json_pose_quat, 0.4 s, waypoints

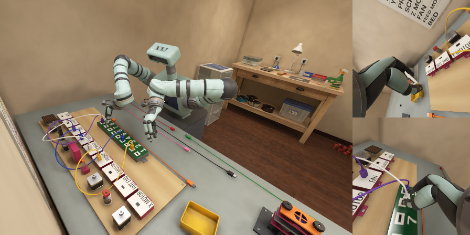R 586 -35 79, 37 -9 -92, -32 -95 -4, 4, tips 13 27 104, 13 51 105, 6 37 53. L 584 330 179, 9 42 -90, -87 -40 -28, 18, tips 13 -18 104, 13 -60 106, 6 -37 62. Base. Camera 911 686 565, -68 -53 -51, -67 74 12
{"right": {"position": [0.586, -0.035, 0.079], "rotation": [0.013, 0.967, -0.165, 0.194], "gripper": 0.004, "thumb": [0.013, 0.027, 0.104], "index": [0.013, 0.051, 0.105], "middle": [0.006, 0.037, 0.053]}, "left": {"position": [0.584, 0.330, 0.179], "rotation": [0.208, -0.835, 0.505, 0.071], "gripper": 0.018, "thumb": [0.013, -0.018, 0.104], "index": [0.013, -0.060, 0.106], "middle": [0.006, -0.037, 0.062]}, "base": [0.000, 0.000, 0.000]}

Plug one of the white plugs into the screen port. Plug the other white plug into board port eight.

{"right": {"position": [0.583, -0.037, 0.081], "rotation": [0.013, 0.935, -0.039, 0.353], "gripper": 0.000, "thumb": [0.014, 0.042, 0.099], "index": [0.015, 0.036, 0.100]}, "left": {"thumb": [0.013, -0.017, 0.104], "index": [0.012, -0.060, 0.106], "middle": [0.005, -0.037, 0.062]}}
